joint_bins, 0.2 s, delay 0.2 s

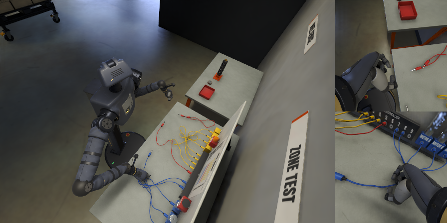R joints 48 79 -107 121 -17 -36 125, 358 -303 8, 6 30 -95, 98 -19 0, 15, tips 17 26 106, 17 68 108, 6 44 74, -10 40 66, -22 39 59. L joints -14 13 28 138 16 -103 86, 364 374 138, 44 -42 -79, -9 -90 43, 14, tips 17 -27 107, 17 -67 108, 6 -44 74, -10 -40 66, -21 -39 59. Torso joints 814. Base. Camera 482 -579 1311, -8 57 -82, 95 29 11

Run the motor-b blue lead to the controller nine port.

132 134 130 137 139 126 118 40 128 128 128 128 128 128 128 128 128 128 128 128 128 128 128 128 128 128 128 128 128 128 36 128 128 128 128 128 128 128 128 128 128 128 128 128 128 128 128 128 128 128
